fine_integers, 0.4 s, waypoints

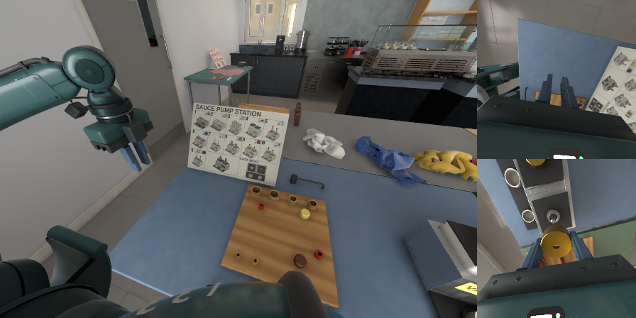R 425 -631 284, 1 0 -100, 100 -4 1, 52. L 327 352 260, 0 0 -100, 100 -4 0, 17. Base. Camera 111 26 518, 74 24 -63, 30 -95 0
42529,-63069,28422,22645,21708,53,5151,32698,35213,26050,22627,21773,-29,1745,0,0,0

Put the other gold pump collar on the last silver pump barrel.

42273,-61835,25850,22684,21681,71,4157,32693,35216,26047,22628,21773,-30,1745,0,-19,0
